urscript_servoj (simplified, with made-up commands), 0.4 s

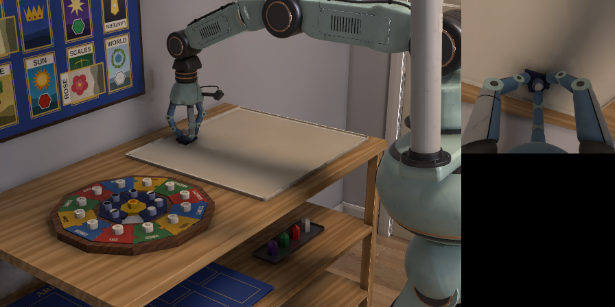R joints -1 76 34 0 64 -84, 694 6 31, 1 0 -100, 9 100 0, 32, tips 0 -24 146, 21 12 146, -21 12 146. Torso joints 311. Base. Camera -548 1357 707, 58 -72 -37, -78 -62 -1
servoj([-0.0091, 1.3333, 0.5921, -0.0045, 1.1191, -1.4699])
rq_move(198)
set_thumb([0.000, -0.024, 0.146])
set_index([0.021, 0.012, 0.146])
set_middle([-0.021, 0.012, 0.146])
set_torso([0.311])
set_base([0.000, 0.000, 0.0000])

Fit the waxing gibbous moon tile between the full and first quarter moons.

servoj([-0.0129, 1.3796, 0.4998, -0.0052, 1.1674, -1.4664])
rq_move(197)
set_index([0.021, 0.013, 0.146])
set_base([0.000, 0.000, 0.0001])
